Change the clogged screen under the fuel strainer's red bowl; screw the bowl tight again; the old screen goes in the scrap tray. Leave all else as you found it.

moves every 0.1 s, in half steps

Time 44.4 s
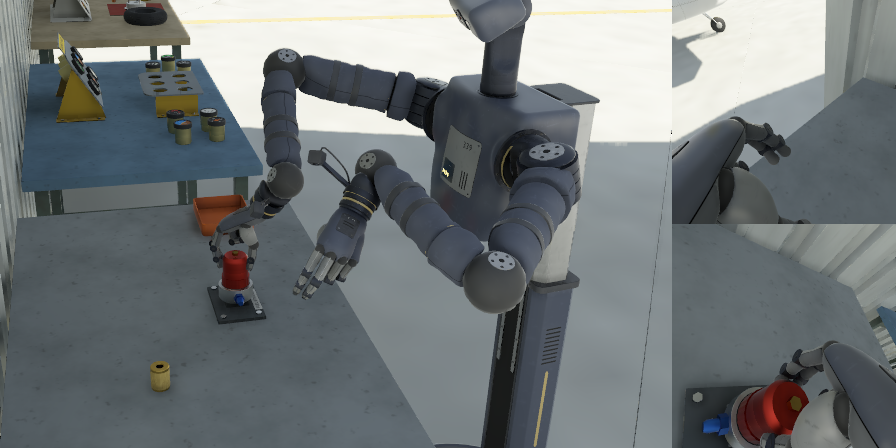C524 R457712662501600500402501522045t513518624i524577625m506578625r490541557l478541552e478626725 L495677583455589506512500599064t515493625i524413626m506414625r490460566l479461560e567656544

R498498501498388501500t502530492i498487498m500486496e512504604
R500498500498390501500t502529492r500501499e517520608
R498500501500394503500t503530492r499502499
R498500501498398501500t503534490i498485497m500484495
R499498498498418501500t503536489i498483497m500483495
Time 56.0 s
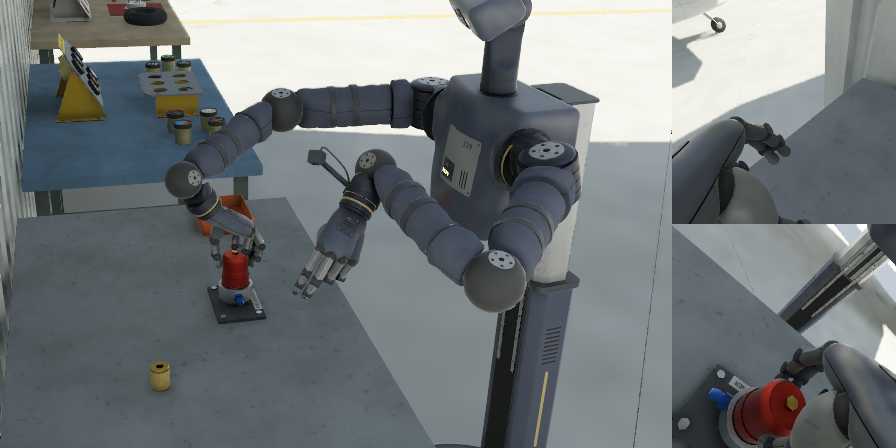C524 R456710662500600499595500531051t515514625i525580626m505579626r489543556l478542551e477644712 L495677583455589505512500599064t515493625i524413626m506414625r490460566l479461560e567655544

R501504502500534500500t500492500i499507500m500506500r500499502l500499501
R500504503502560499500i500507500l501498503e497504542
R501502502500586500500t500495500i500503500r500498506l501498506
R501500502500602500500t500499500m501502499r500499504l500499503e499498591
R501498502499608498500l500500502
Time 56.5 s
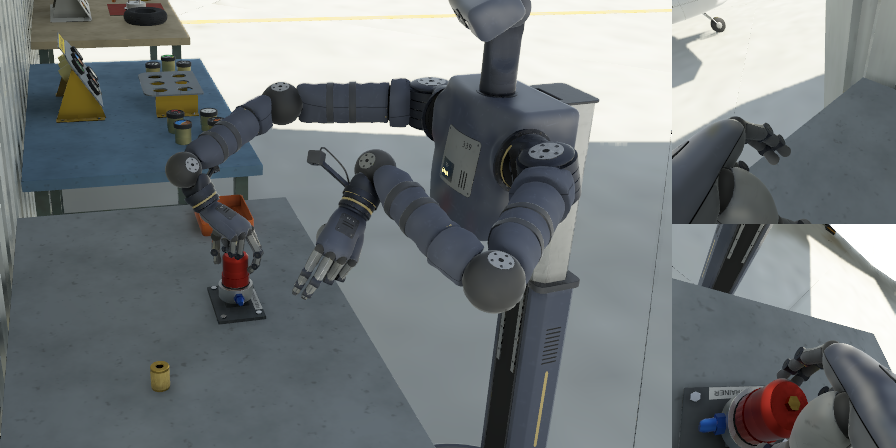C524 R456711662500600500592501461064t515507625i524586626m506585625r490541562l478540556e477645726 L495677583455589505512500599064t515493625i524413626m506414625r490460566l479461560e567655544

R500498503497610500500r500500502l500500502e514490610
R501500502497610500500
R500500500499604498500r500500502e522478589
R502500499500596500500t500501500r500500502l501500501
R502498499498588501500r500500502l501500501e518454547
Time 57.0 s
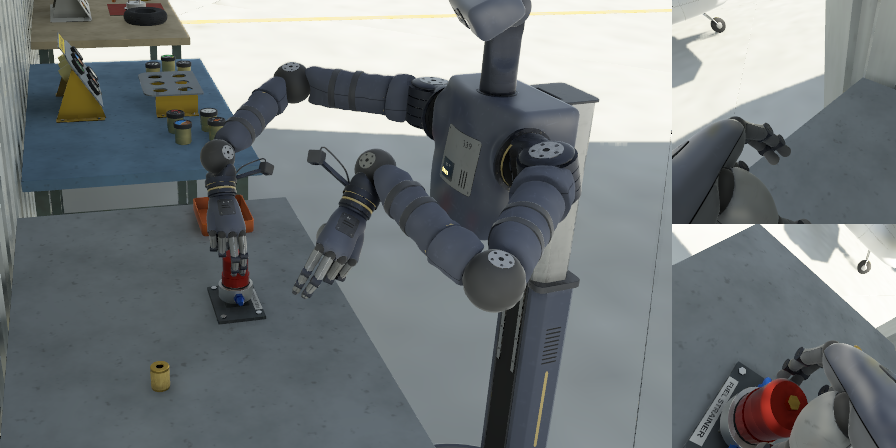C524 R456711662500600501520501402063t515508625i524586626m506586625r490541564l478540558e482640751 L495677583455589505512500599064t515493625i524413626m506414625r490460566l479461560e567655544

R503498500498570501500
R502498499499552498500l500500501
R502500499499544498500r500499501l500499501e503448490
R500502500500544500500
R500500500500544500500e503448480
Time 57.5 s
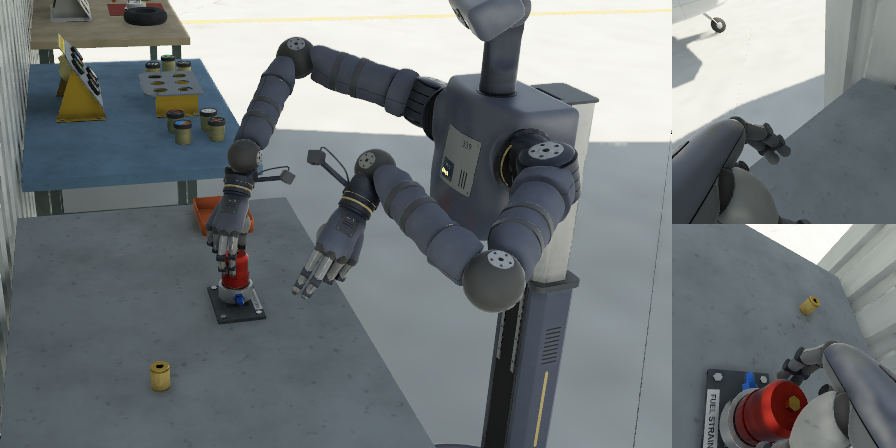C524 R456711662500600500472500404063t515508625i524586626m506586625r490540566l478539560e484625752 L495677583455589505512500599064t515493625i524413626m506414625r490460566l479461560e567655544

R503500500500542500500e501482492
R503498500500544500500e501514512
R500498500499546498500
R497500500500546500500
R497500500500550500500
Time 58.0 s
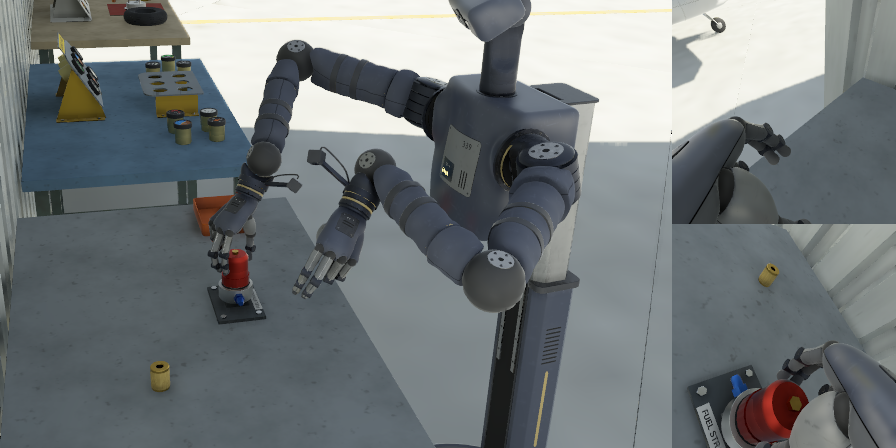C524 R457711662500600500435500424063t515508625i524586626m506586625r490540566l478539560e484627753 L495677583455589505512500599064t515493625i524413626m506414625r490460566l479461560e567655544

R499500498500570500500
R500500500500592500500
R499500498500606500500e475514428
R499500498500610500500
R500500497502610499500e479512400
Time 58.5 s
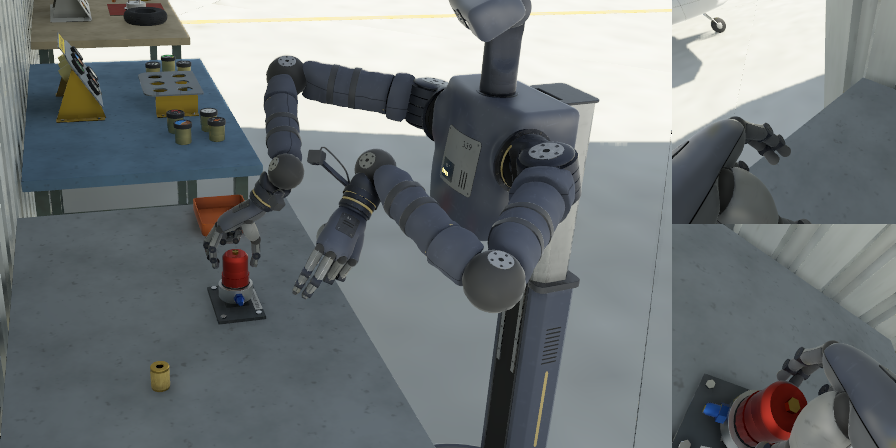C524 R456711662500600499400500504063t515508625i524586626m506586625r490540566l478539560e479633740 L495677583455589505512500599064t515493625i524413626m506414625r490460566l479461560e567655544

R502500499502608499500
R503500500502608499500
R503502500502610499500t500502500i500498500m500498500e496526420
R503502500500610497500t500505500m500497500e501514419
R502500499500606497500t499502500m500498500e506488425 L500500500
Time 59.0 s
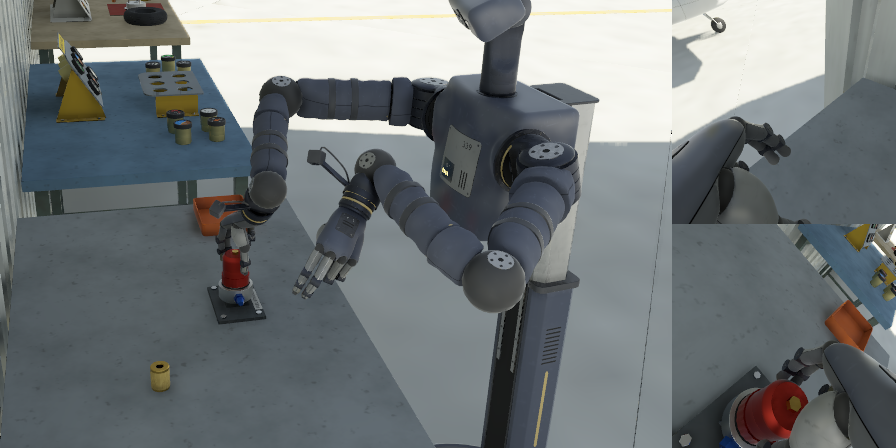C524 R456711662500600499452501587058t516511625i524584626m506584625r490540566l478539560e476639717 L495677583455589505512500599064t515493625i524413626m506414625r490460566l479461560e566655544

R502500499502588499500t499509500i500491500m500491500e508472438
R500498500502564499500t500511500i500489500m500488500e508476454
R500498500500536500500t500503500i500496500m500495500
Rt502515497i499494499m500494498r500501498l501500499
Rt504533491i498486497m499486495r500500497l501500497
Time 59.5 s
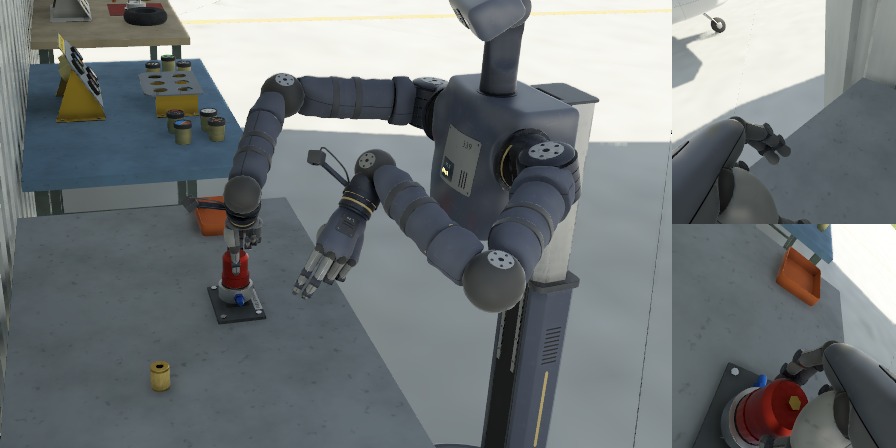C524 R457711662500600500490500600047t514516624i524578626m506578625r490540565l479539559e478634707 L495677583455589505512500599064t515493625i524413626m506414625r490460566l479461560e567655544

Rt506546482i498478494m499479492
R500498500500498500500t505544484r500500497l501501497
R498498501500480500500t505546482i497474494m500475492r500500497l501501497e501484504
R498498501500456500500
R498498501498426501500t505544483i498475494m500477492r500500497l500500498
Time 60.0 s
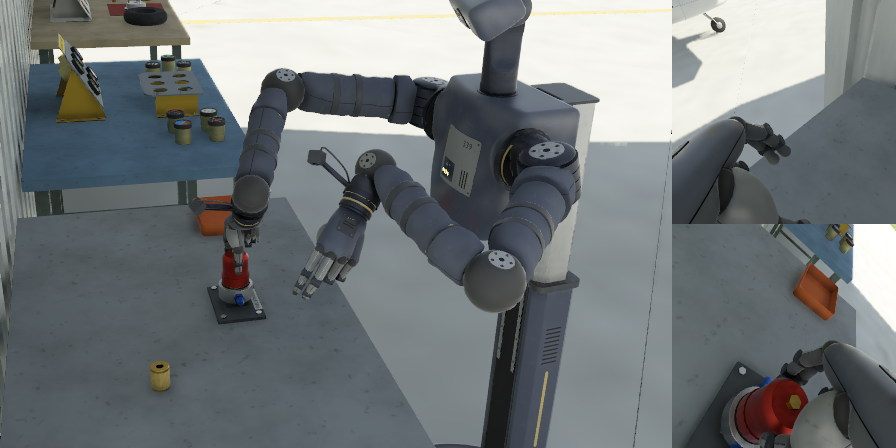C524 R457711662500600500468500595045t514518624i523578625m506577625r490540561l479540555e478632708 L495677583455589505512500599064t515493625i524413626m506414625r490460566l479461560e567655544

R498498501498402501500t505540486i498478495m500479493l500500498
R498498501501392502500t504536488i498480496m500481494r500501497l500500498e500464556
R497498500501392502500t504533490i498482496m500483495l500501498
R497498500500392500500t503531492i498484497m500484496r500501498e506468576
R499498498500390500500t503530492i499485497m500485496r500501499l500501499e506490591
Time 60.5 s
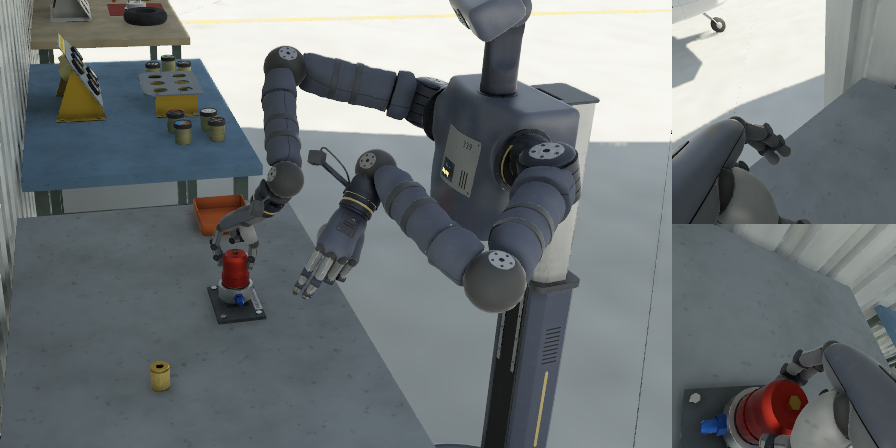C524 R457711662501600500403501523045t514517624i524577625m506577625r490541557l478541552e478624725 L495677583455589505512500599064t515493625i524413626m506414625r490460566l479461560e567655544

R499498498498390501500t503529492m500486496r500501499l500501499
R499498498498392501500t503529493r500501499e515526609
R500498497498394501500t504532491i498484497m500485495r500501499
R500498497500398500500t504535490i498483497m499483495r500502499
R500498497498418501500
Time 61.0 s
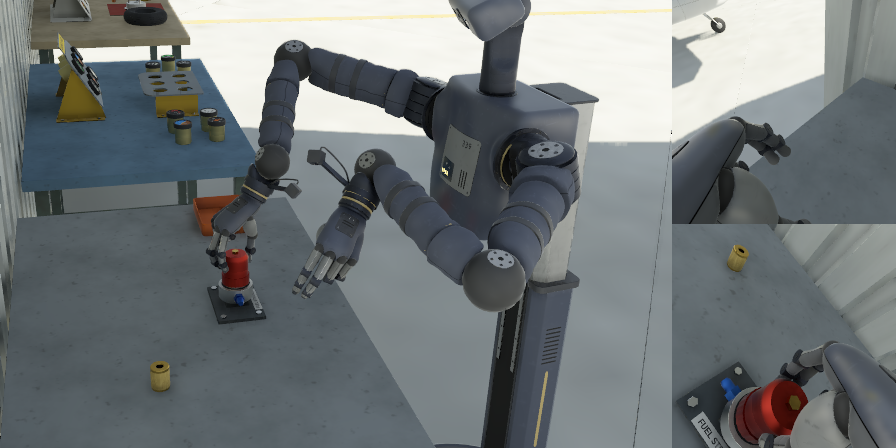C524 R456711662501600500427501432045t515517624i524577625m506577625r490543556l478542551e482626749 L495677583455589505512500599064t515493625i524413626m506414625r490460566l479461560e567655544

R500498497498444501500t503537489i498481496m500482495
R502498496498458501500e505472496
R503498498500460500500i498482496m500483495
R503498498500460500500
R500498497500462500500t504535490e501490494
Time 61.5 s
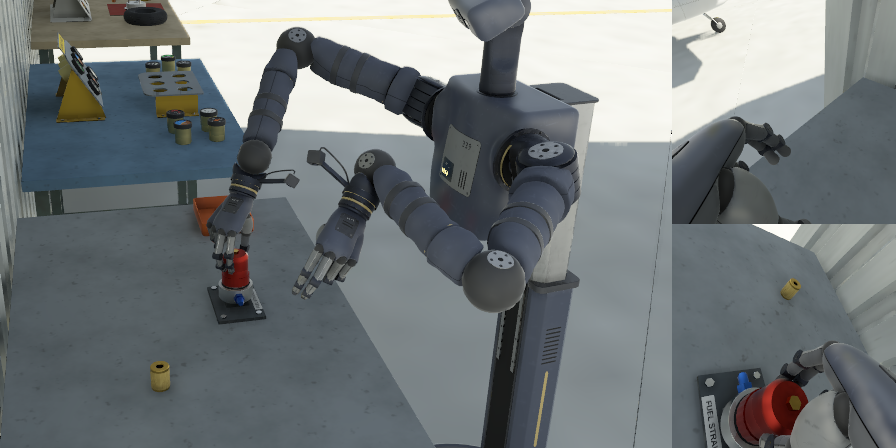C524 R456711662500600500459500409045t515517624i523577625m505576625r490543556l478542551e484619749 L495677583455589505512500599064t515493625i524413626m506414625r490460566l479461560e567655544

R500498497500462500500
R500498497498460501500e496560528
R500498497498458501500t502534490i499483497m501484495
R502498499500458500500e497568520
R502498499500456500500
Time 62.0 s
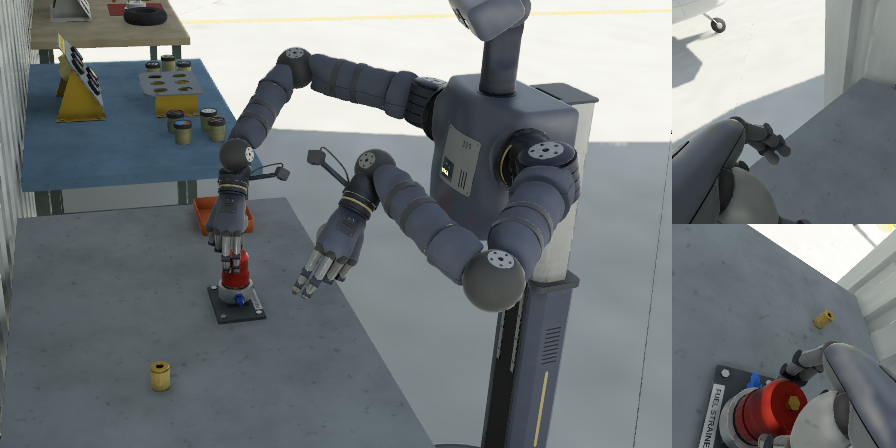C524 R456711662500600500496500400045t515516624i524577626m506576625r490543556l478542551e483631754 L495677583455589505512500599064t515493625i524413626m506414625r490460566l479461560e567655544

R502500499500444500500t501533491i498485497m500486495
R502498499500426500500
R503498500500412500500e481536449
R502498499500400500500
R502496499500392500500i498484497e478520409
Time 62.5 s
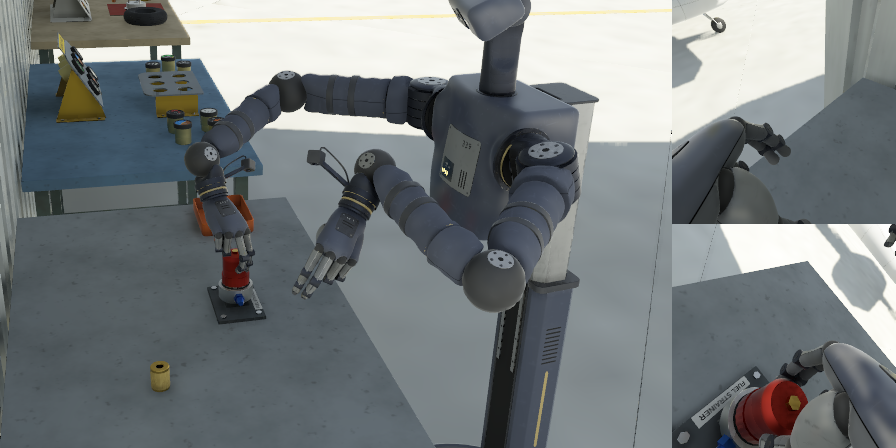C524 R456711662500600500567500426045t515517624i524577626m506577625r490543556l478542551e479643744 L495677583455589505512500599064t515493625i524413626m506414625r490460566l479461560e567655544

R502496499500390500500t503534490m500484495
R502494499500390500500e489502393
R503494500500390500500
R503492500501396502500
R501490502501416502500e503486432
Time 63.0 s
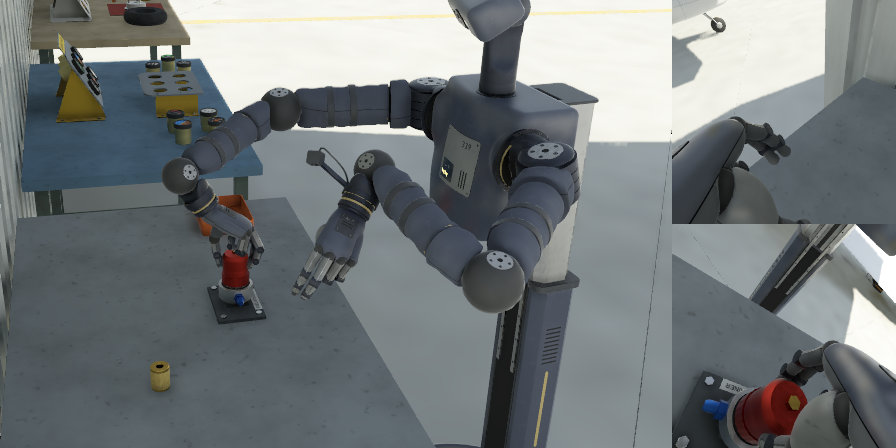C524 R456711662501600499599500515045t515516624i524577626m507576625r490543556l478542551e477645717 L495678583455589505512500599064t515493625i524413626m506414625r490460566l479461560e567655544

R501490502501442502500
R501490502501470502500
hold
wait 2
R501494502t501522495i499489498m500489497
R501496502501502502500t500505500i500497500m500497500
